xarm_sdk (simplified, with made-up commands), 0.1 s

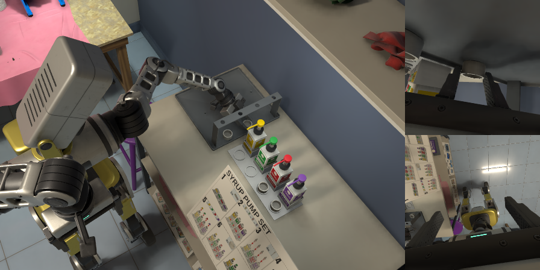R 340 -25 586, 0 0 -100, 0 -100 0, 110. L 104 709 29, 72 27 -64, -35 94 0, 40. Base. Camera 642 -20 1302, -40 36 -84, 62 78 4
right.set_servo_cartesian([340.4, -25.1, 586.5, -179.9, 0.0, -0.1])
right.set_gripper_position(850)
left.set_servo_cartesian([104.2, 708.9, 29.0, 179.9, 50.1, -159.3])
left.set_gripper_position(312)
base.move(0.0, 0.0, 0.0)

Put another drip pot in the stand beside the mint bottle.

left.set_servo_cartesian([104.2, 708.8, 29.0, 180.0, 50.1, -159.2])
left.set_gripper_position(221)
